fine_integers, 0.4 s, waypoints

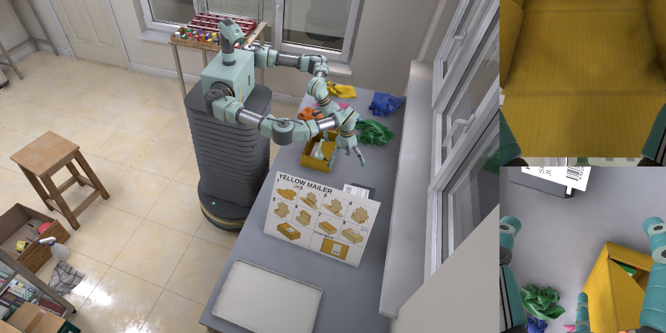R 665 -159 922, 14 -1 -99, -96 26 -14, 142, tips 0 -86 144, 74 43 145, -74 43 145. L 610 -10 976, 63 -4 -78, -33 89 -31, 142, tips 0 102 133, 88 -51 134, -88 -51 134. Base. Camera 650 -1278 2036, -26 61 -75, 93 36 -3
66492,-15914,92175,-18431,24035,-1397,14210,0,-8637,14411,7358,4268,14497,-7410,4273,14456,61030,-971,97556,-5548,24146,-2542,14210,0,10167,13311,8788,-5109,13370,-8811,-5124,13386,0,0,0

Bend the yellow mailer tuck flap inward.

66503,-15915,92164,-18432,24037,-1390,14210,0,-10385,13235,8917,5199,13317,-8933,5171,13280,59324,-707,95614,-5376,23364,-2771,14210,0,10160,13316,8819,-5078,13400,-8802,-5127,13394,-2,-23,-1
